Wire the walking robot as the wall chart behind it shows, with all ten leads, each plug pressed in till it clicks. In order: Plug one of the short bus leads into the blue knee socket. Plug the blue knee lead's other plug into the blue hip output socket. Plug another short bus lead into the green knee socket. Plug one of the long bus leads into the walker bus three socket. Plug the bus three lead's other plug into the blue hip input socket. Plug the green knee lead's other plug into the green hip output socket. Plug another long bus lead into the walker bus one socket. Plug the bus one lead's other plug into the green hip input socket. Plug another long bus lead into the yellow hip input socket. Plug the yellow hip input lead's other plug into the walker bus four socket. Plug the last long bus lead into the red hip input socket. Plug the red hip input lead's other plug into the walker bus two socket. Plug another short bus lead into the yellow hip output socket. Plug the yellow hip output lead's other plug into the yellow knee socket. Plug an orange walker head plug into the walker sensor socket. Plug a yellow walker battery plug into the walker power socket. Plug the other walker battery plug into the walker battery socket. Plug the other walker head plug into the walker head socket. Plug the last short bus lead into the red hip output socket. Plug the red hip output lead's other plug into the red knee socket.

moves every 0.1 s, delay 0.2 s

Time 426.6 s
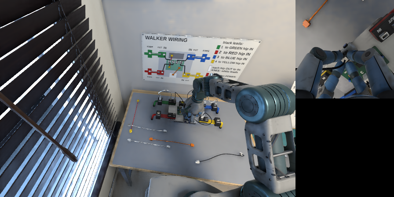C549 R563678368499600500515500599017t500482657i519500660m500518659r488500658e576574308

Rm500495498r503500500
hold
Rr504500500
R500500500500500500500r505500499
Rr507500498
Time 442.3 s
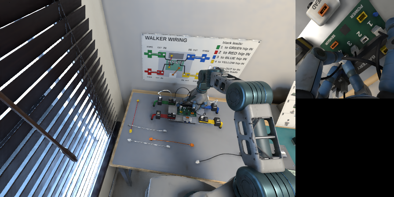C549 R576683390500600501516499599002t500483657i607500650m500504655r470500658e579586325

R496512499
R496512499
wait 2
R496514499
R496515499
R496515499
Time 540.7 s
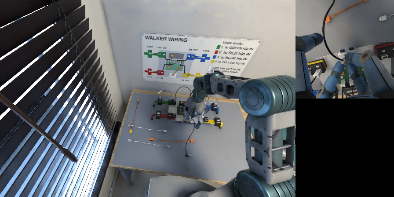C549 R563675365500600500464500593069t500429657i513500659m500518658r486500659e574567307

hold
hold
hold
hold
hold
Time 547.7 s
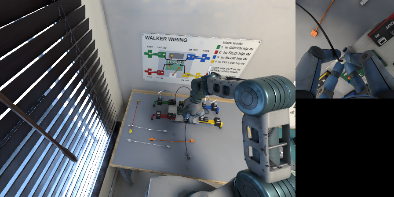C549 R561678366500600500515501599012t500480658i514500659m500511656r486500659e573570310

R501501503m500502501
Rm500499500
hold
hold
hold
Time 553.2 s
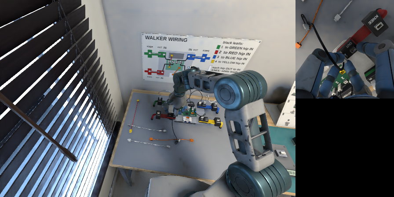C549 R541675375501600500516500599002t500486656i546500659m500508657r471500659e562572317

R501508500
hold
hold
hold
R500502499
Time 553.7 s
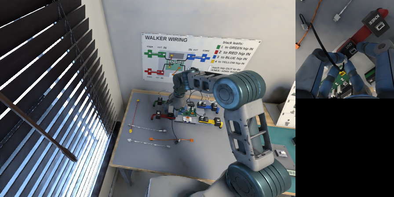C549 R541677375501600500516500599002t500486656i546500659m500508657r471500659e562573318

R500500499
hold
hold
Rt500503497m500488492
Rt500492498m500506500
Rt500492498
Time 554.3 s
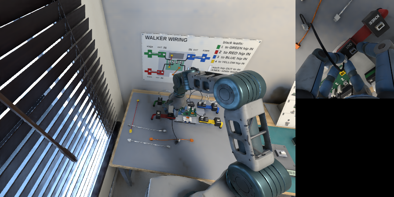C549 R541677374501600500516500599004t500485656i546500659m500508657r471500659e562572318

Rt500492498m500506501
Rt500494501m500506500
Rt500498502i501500499m500506500r499500500
Rt500499503m500506500
Rr499500499
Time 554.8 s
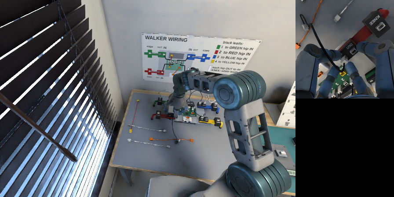C549 R541677374501600500516500599022t500476656i546500659m500517657r470500659e562572318

Ri501500499
hold
hold
R500489500500498500500
R500477500500496500500
R500467500500495500500
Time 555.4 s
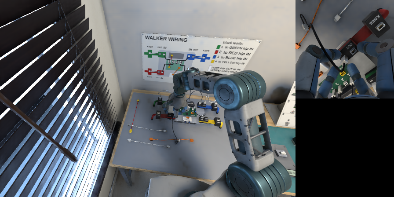C549 R541675374501600500515500599025t500476657i547500658m500520657r470500658e562572317

R500462500500494500500
R500459497500492500500
R500462492500492500500e507491482
R500474478500492500500e508490476
R501488464499492500500
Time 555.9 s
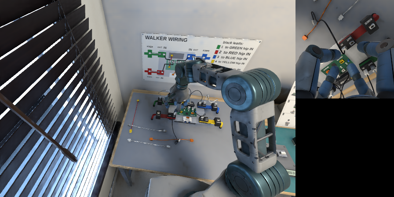C549 R541655373500600501502499600026t500476657i548500658m500520657r470500658e565565309

R501497456499492500500
R501501455499492500500
R501503455499493500500
R501504456499493500500
R501503463499494500500
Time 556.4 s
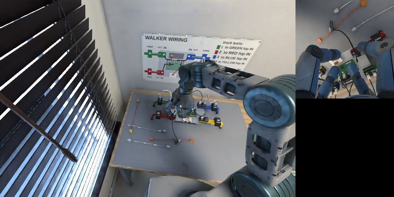C549 R541653353500600501489499599026t500476657i548500658m500520657r470500658e570558292

R501502472499495500500
R500501485
hold
R500500500
R500500501500500500500
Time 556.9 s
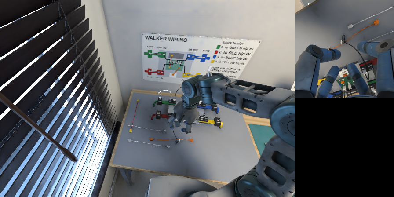C549 R541654338500600500481500598026t500476657i548500658m500520657r470500658e573555283

hold
R500500500t500487500i490500500
Rt500486501i491500501
Rt500485501i491500501
Rt500484501i491500500
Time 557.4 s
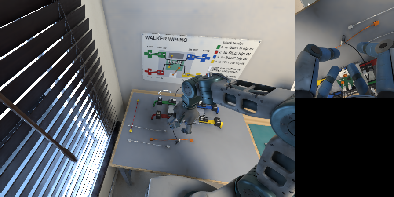C549 R541654339500600500481500598037t500464658i540500658m500520657r470500658e573555283

Rt500484500i491500499
hold
hold
hold
hold
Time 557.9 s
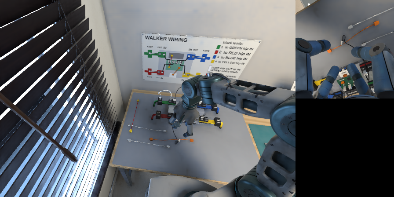C549 R541654339500600500481500598055t500446658i531500658m500520657r470500658e573555283

hold
R501506501500506500500
R501513503500513500500
R502519505500519500500
R502523505500522500500
R502526505500524501500
R503526505500525501500
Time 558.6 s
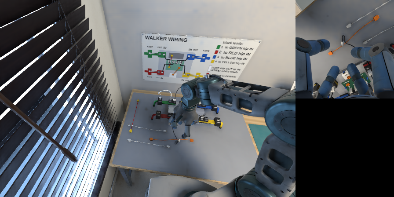C549 R542662340501600500506500600055t500446658i531500658m500520657r470500658e571557287

R503527505501525500500
R502528505501523500500e493512514
R501528503500516500500e493514514
R502529502500510500500
R501530501
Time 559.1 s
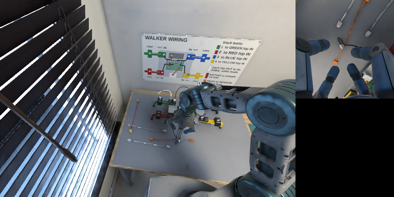C549 R543675343500600500544500590055t500446658i531500658m500520657r470500658e568563295

R500531500501501500500
R500528500
R500524500
R500514500
hold
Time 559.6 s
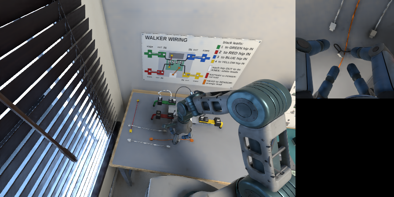C549 R543691343501600500550500587055t500446658i531500658m500520657r470500658e563570304

hold
hold
R500508500500500501500
R500515499
R501515498
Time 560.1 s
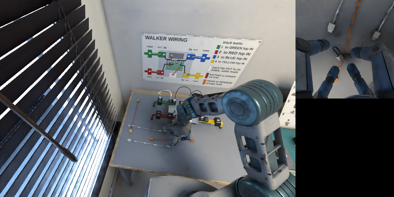C549 R543693343500600500549500587055t500446658i531500658m500520657r470500658e563571305

R500510496
R500505492
R501502489
R501500488
R500499487
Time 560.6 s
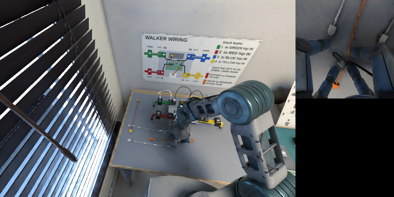C549 R543699340500600500550500587055t500446658i531500658m500520657r470500658e562573306

R500499487
R501500487
R500500488
R500500488
R500497490m500499501
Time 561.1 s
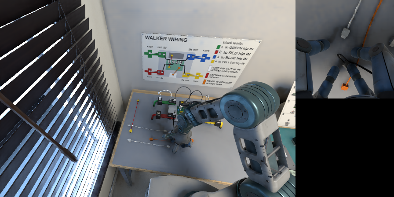C549 R544699333500600500550500587055t500446658i531500658m500521657r470500658e561571303

R501493493
R501489499m500499500e506495489
R501487502
R500491502
hold
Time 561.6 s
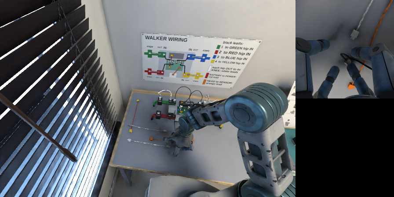C549 R544696331500600500550500587054t500446658i531500658m500520658r470500658e563568298

R500500501m500501500
hold
hold
hold
hold
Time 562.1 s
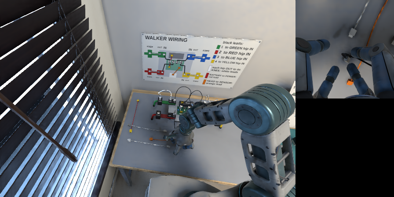C549 R544694331500600500549500587055t500446658i531500658m500520657r470500658e563568298

Rm500498500r504500500
Rr507500500
Rr507500500
Rr505500500
hold
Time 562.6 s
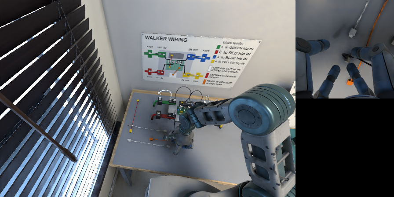C549 R544694331500600500549500587053t500446658i531500658m500519657r475500658e563568298

hold
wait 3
R502502508500502500500
R503506515500503499500
R503511514499503499500
R502513507
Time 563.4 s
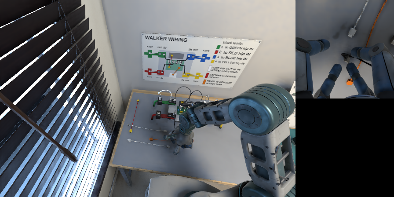C549 R545695333500600500551500586053t500446658i531500658m500518657r478500658e563569300

R501511499
R500507493
R500504489
R500501486
R500500486
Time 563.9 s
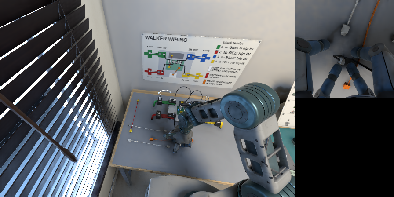C549 R545700333500600499553500585053t500446658i531500658m500518657r478500658e562572303

R500500486
R500500485
R500499486
R500500486
R500499487
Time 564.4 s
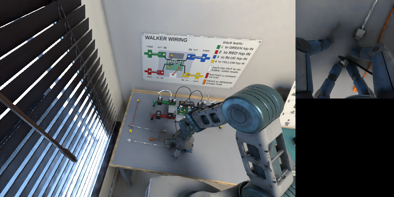C549 R545700326500600500553500585053t500446658i531500658m500518657r478500658e561570299

R500495494
R501489500
R501484503
R500481502
R500487500
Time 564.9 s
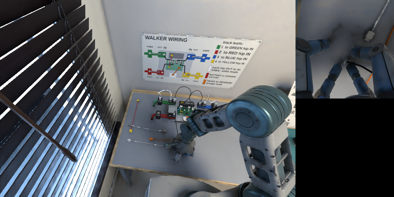C549 R545697323500600500553500585053t500446658i531500658m500518657r478500658e563567295

R500496500500500500500
hold
hold
Rm500506500r494500500
hold
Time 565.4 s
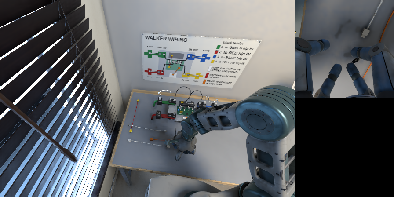C549 R545693323500600500553500585053t500446658i531500658m500518657r478500658e564565293

Rm500506500
Rm500507500
Rm500507500
hold
hold
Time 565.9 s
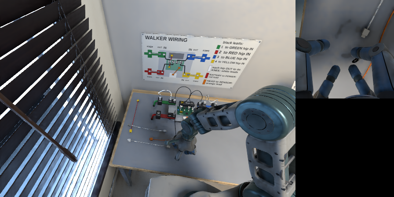C549 R545693323500600500553500585062t500446658i531500658m500528657r472500658e564565293

hold
hold
R500493504
R500488509
R500491516
R500497519
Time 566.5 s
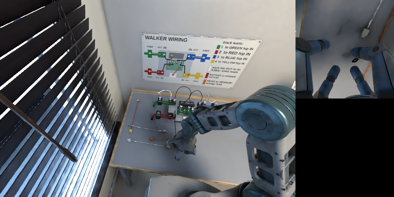C549 R545690325500600500553500585065t500446658i531500658m500530658r472500658e565564292

R500500513
R500500505
hold
hold
Rt500485500i494500500m500502500r504500500
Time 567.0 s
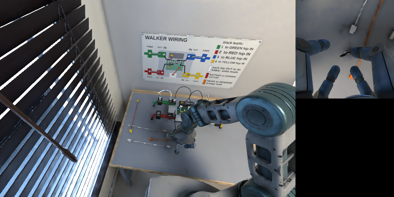C549 R545689330500600500553500585065t500446658i531500658m500530658r472500658e565564295

Rt500483500
hold
hold
hold
Ri499500500
